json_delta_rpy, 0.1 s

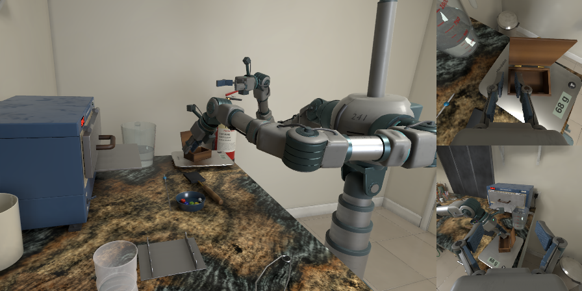R 447 -317 286, 88 48 -7, 48 -88 4, 96. L 604 -197 64, 33 -54 -77, -85 -52 0, 22. Base. Camera 761 778 376, -25 -92 -29, -97 24 6

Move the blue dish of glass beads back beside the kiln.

{"left": {"position": {"x": -2.0, "y": 7.4, "z": 19.9}, "grip": 0.42}}
